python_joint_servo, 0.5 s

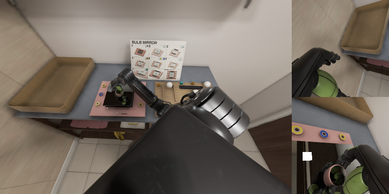R joints 19 14 -8 106 15 -85 5, 515 -208 74, 0 0 -100, 99 13 0, 44, tips 16 15 125, 24 74 125, 6 74 125, -10 43 56, -22 42 51. L joints 114 62 -73 111 86 -97 48, 442 274 450, 0 0 -100, -100 0 0, 96, tips 15 12 123, 21 -106 124, 4 -106 125, -13 -107 122, -28 -104 102. Torso joints 460. Base. Head -44 55. Camera 75 -49 618, 41 -40 -82, -69 -72 0
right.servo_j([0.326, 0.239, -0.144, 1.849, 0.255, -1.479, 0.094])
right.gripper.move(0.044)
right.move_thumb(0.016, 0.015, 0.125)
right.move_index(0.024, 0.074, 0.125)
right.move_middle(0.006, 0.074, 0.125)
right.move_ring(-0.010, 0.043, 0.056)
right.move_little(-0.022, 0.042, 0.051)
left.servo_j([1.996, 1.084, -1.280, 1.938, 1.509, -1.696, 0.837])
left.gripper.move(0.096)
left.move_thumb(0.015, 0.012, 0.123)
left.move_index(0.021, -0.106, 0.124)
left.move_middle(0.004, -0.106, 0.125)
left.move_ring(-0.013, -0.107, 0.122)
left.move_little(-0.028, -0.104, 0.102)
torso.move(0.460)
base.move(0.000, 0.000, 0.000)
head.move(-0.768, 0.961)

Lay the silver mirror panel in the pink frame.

right.servo_j([0.310, 0.242, -0.139, 1.826, 0.251, -1.443, 0.091])
right.gripper.move(0.029)
right.move_thumb(0.018, 0.039, 0.119)
right.move_index(0.022, 0.061, 0.122)
right.move_middle(0.005, 0.063, 0.122)
right.move_ring(-0.010, 0.043, 0.055)
right.move_little(-0.021, 0.041, 0.052)
head.move(-0.765, 0.961)
